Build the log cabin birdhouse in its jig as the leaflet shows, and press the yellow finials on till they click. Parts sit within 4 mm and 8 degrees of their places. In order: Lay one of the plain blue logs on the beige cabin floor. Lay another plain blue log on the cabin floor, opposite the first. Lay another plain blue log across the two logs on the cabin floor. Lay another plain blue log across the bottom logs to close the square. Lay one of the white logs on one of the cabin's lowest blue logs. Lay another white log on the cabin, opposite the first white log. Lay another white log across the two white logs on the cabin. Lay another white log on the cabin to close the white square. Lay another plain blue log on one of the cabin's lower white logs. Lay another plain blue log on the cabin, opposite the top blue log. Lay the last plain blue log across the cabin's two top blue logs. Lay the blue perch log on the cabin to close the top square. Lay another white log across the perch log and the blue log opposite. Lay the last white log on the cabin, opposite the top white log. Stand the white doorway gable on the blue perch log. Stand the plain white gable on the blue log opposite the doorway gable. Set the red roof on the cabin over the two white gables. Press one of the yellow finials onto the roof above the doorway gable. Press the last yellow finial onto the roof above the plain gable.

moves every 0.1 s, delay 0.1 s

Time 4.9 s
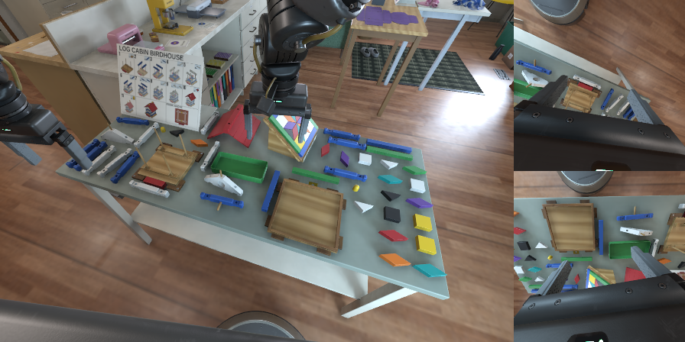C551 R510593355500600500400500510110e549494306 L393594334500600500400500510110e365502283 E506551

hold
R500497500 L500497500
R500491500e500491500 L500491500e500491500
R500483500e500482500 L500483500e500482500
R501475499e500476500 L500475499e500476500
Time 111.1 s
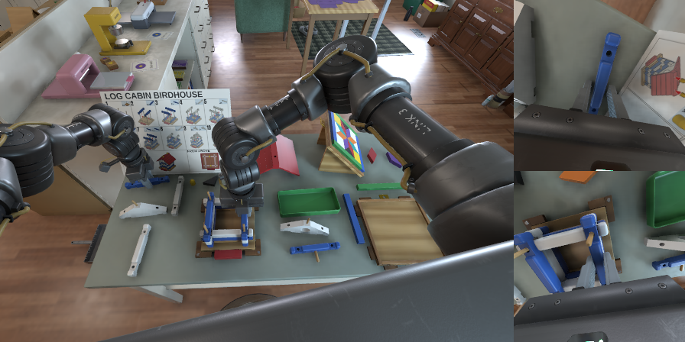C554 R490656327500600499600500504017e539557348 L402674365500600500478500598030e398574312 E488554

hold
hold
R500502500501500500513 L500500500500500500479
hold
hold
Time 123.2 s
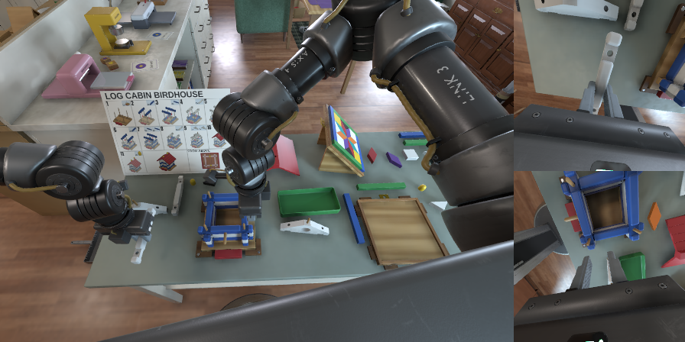C554 R496635319500600500495500600030e543531346 L422653307500600501600500500017e373554298 E488554

R552492521 L546476516
R552492521e561491498 L545476515500499500500
R553493522e562492494 L545476516500499500500
R554493523e564493490 L546477517500499500500
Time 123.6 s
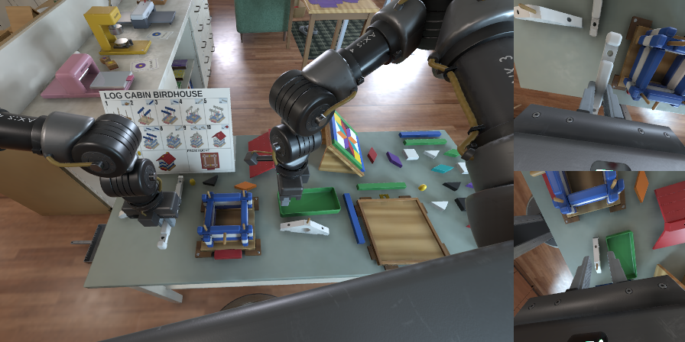C554 R518632328500600500495500600030e567527347 L440644313500600500600500502017e389547309 E488554

R554493523e563497486 L547480517500499500500
R549493521e559502484 L541490515
R541494517e549508485 L529504510500499499500
R527496511 L515512506
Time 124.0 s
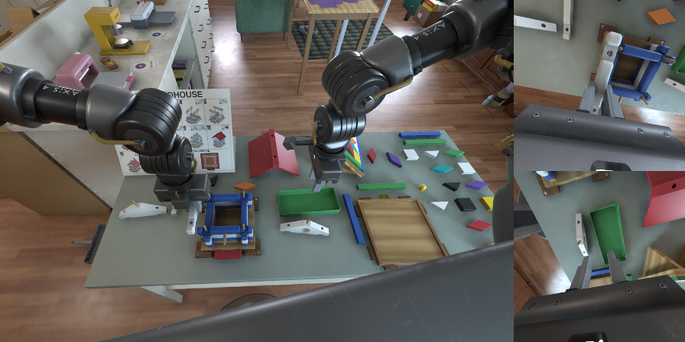C554 R539629337500600500495500600030e592527342 L459635320500600500600500504017e406541316 E488554

R512498505
hold
hold
hold
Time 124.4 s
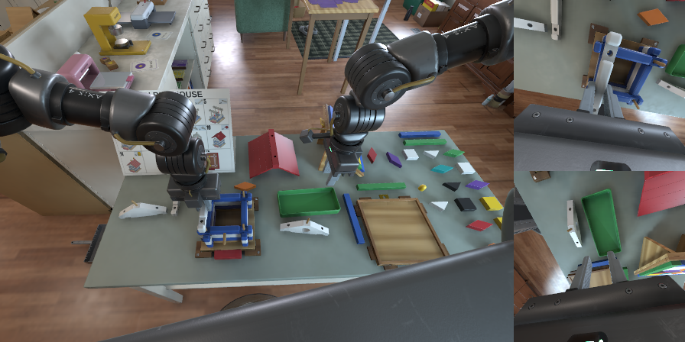C554 R548628341500600500495500600030e601528339 L464638323500600500600500505017e409544318 E488554

hold
L501500500
L501500500
R500500500
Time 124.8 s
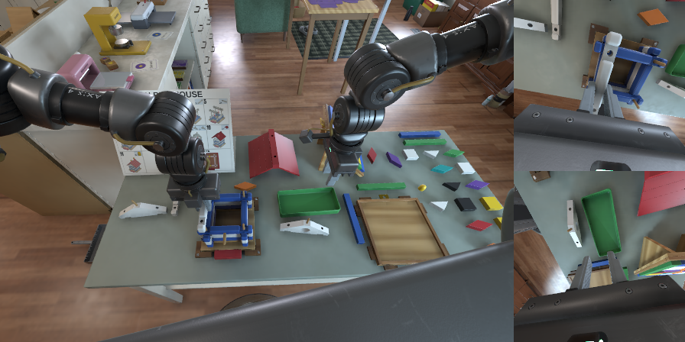C554 R548628341500600500495500600030e601528339 L464638323500600500600500505017e409544318 E488554

hold
hold
hold
L500504500
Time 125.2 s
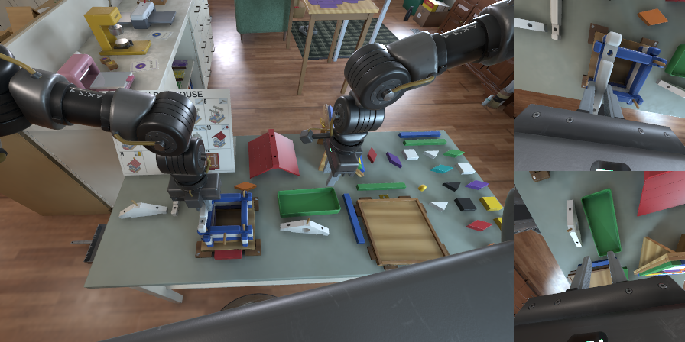C554 R548628341500600500495500600030e601528339 L465638323500600500600500505017e409544318 E488554

L499509499
L499511499
L500512499
L500514500
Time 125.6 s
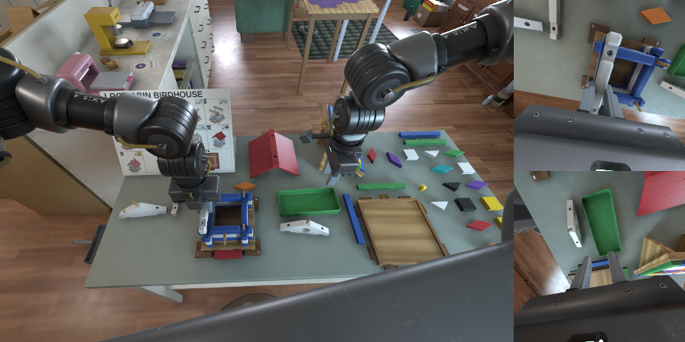C554 R548628341500600500495500600030e601528339 L464641322500600500600500505017e409547318 E488554

L500517500
L500518500
L500517500
L500510500
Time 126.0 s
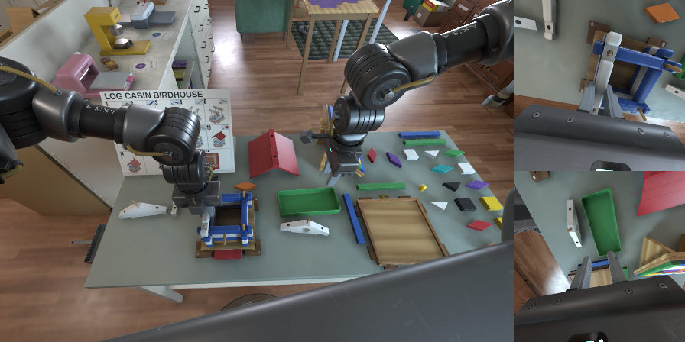C554 R548628341500600500495500600030e601528339 L464648323500600500600500505017e410552319 E488554

L500503500
L500501500
hold
hold
L500501500500500500513
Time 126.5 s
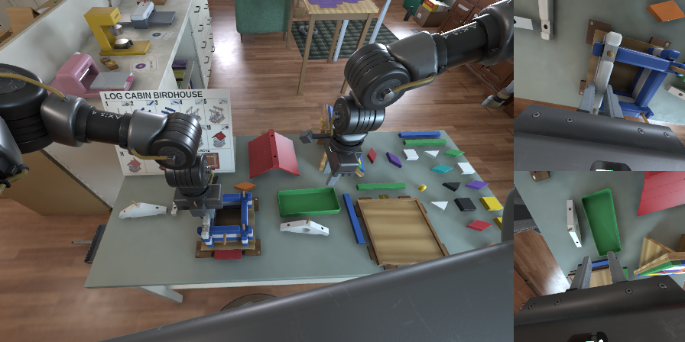C554 R548628341500600500495500600030e601528339 L464650323500600500600500505017e410554319 E488554

hold
hold
hold
L500491500
L499477500
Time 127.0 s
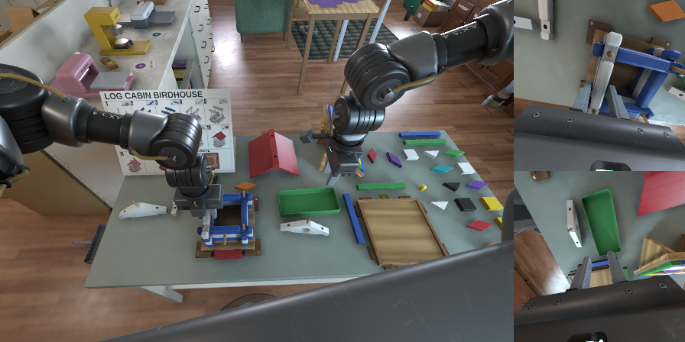C554 R548628341500600500495500600030e601528339 L464650323500600500600500505030e410554319 E488554

L491469507e491473496
L477472517e480473492
L466486526
L459503531500499500500
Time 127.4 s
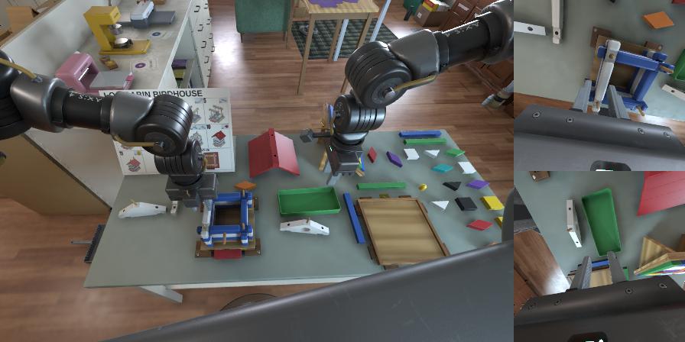C554 R548627341500600500495500600030e601528339 L460640326500600500600500504030e406545317 E488554

L459520531
L461528530
L462531529
L463533528
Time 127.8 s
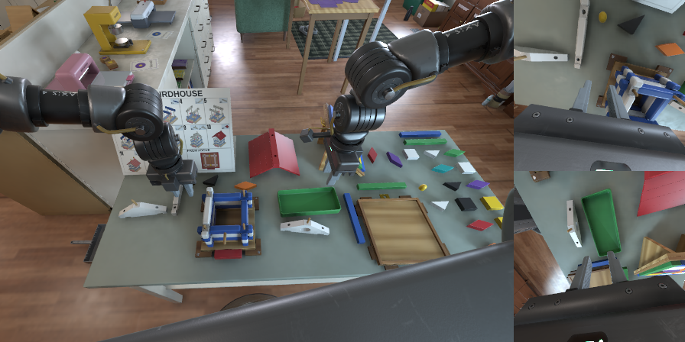C554 R549627341500600500495500600030e602528339 L445645338500600499600500505030e397548313 E488554

L465531526
L472526522
L481517515
L491508507
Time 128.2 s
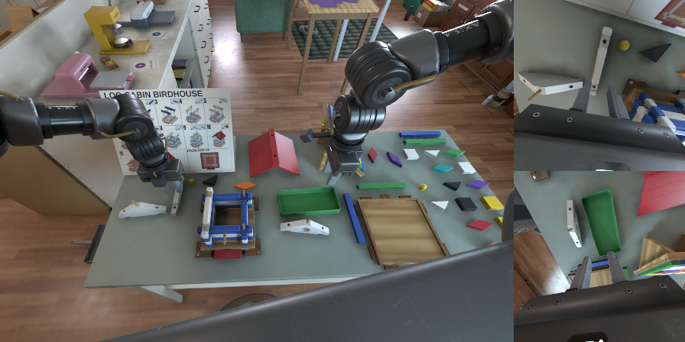C554 R549627341500600500495500600030e601528339 L431657348500600499600500505030e394556312 E488554

L498502502
hold
hold
L504507500
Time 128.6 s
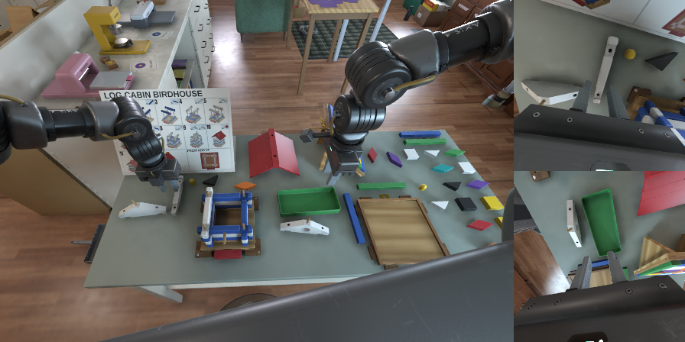C554 R548627341500600500495500600030e601528339 L428659350500600500600500505030e393557312 E488554

L507515500
L507524500
L503527500e509516502
L500525500
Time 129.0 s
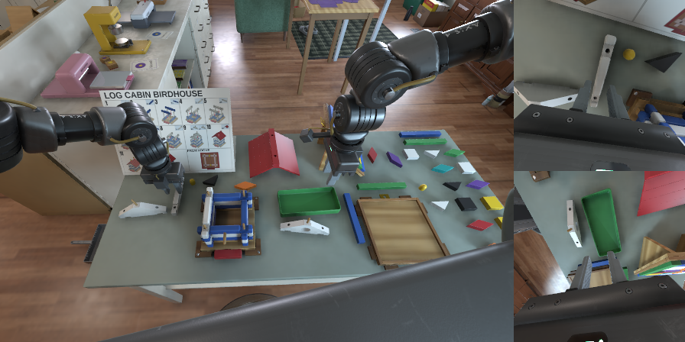C554 R548627341500600500495500600030e601528339 L430663350500600500600500505030e396561313 E488554

L500520500
L500512499
hold
hold
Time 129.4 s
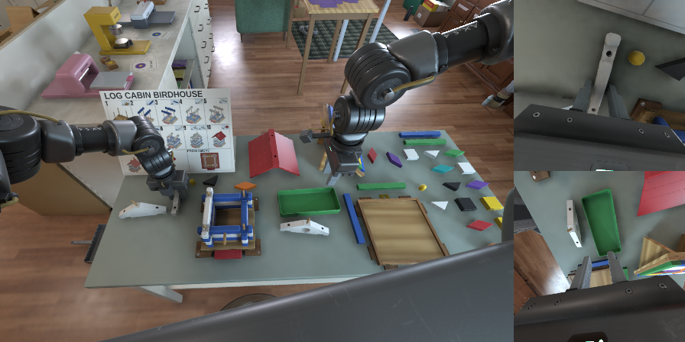C554 R548628341500600500495500600030e601528339 L431673350500600500600500505030e398567313 E488554

hold
L500500500
hold
L499500500
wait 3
L500500500500500500479
hold
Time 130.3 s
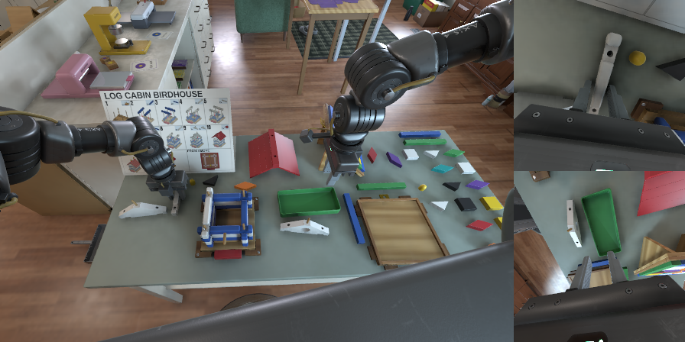C554 R548628341500600500495500600030e601528339 L430673350500600500600500505030e398567313 E488554

hold
hold
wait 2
L500492500
L500478500
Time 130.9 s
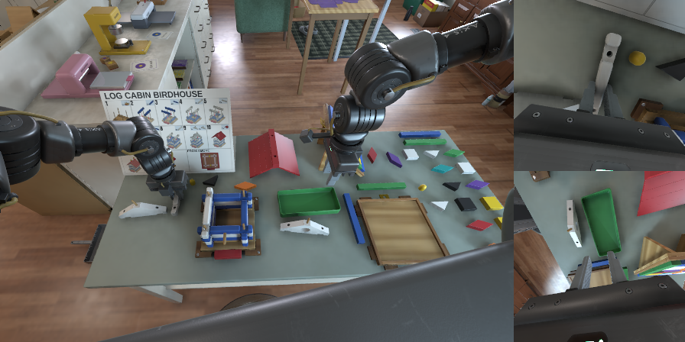C554 R548628341500600500495500600030e601528339 L430673350500600500600500505017e398567313 E488554

L505462498
L513453494
L522451489
L529454486
